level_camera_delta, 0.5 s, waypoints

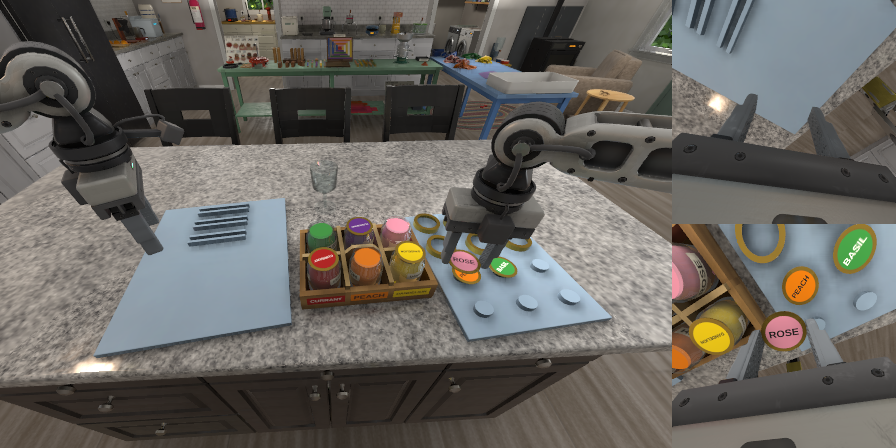R 217 328 282, 0 100 0, 99 0 -16, 52. L -287 273 288, 0 100 0, 52 0 -85, 62. Base. Head 9 42. Camera 427, 0 67 75, 100 0 0

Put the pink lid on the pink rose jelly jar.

R425483583501499500494 L500500500501499500500 B500500500 E501500
